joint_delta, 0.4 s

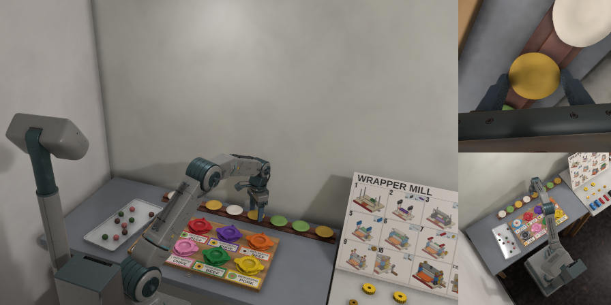R joints 19 45 0 70 0 65 31, 654 -208 35, 0 0 -100, 76 65 0, 71. Torso joints 481. Base. Camera -743 -559 1071, 84 29 -46, 34 -94 3

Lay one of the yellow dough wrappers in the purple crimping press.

R497414498578501507501499 B500500500
